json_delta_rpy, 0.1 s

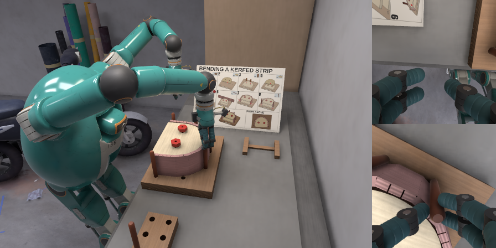R 515 -11 161, 0 -4 -100, 51 -86 3, 9, tips 0 -13 145, 12 12 146, -12 14 146. L 322 294 199, 0 0 -100, 1 -100 0, 21, tips 0 20 146, 12 -18 147, -12 -18 147. Base. Camera 675 -774 739, -24 81 -53, 97 25 -6

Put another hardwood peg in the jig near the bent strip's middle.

{"right": {"position": {"x": -0.9, "y": -1.3, "z": 9.5}, "grip": 0.24, "thumb": {"thumb_x": 0.0, "thumb_y": -9.9, "thumb_z": 0.0}, "index": {"index_x": 0.0, "index_y": 10.9, "index_z": 0.0}, "middle": {"middle_x": 0.0, "middle_y": 9.8, "middle_z": 0.0}}}
